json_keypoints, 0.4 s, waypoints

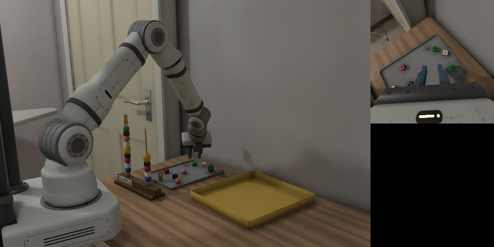R 610 288 82, 19 54 -82, 94 -35 -1, 27. Base. Camera -159 -1109 614, 45 86 -24, 88 -47 -3
{"arm": {"points": [586.9, 223.2, 180.4, 587.8, 296.6, 82.6, 632.2, 280.2, 82.2]}, "base": [0.0, 0.0, 0.000]}

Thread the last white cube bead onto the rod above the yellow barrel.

{"arm": {"points": [639.5, 274.3, 158.8, 660.0, 346.9, 62.5, 699.2, 320.5, 62.6]}}
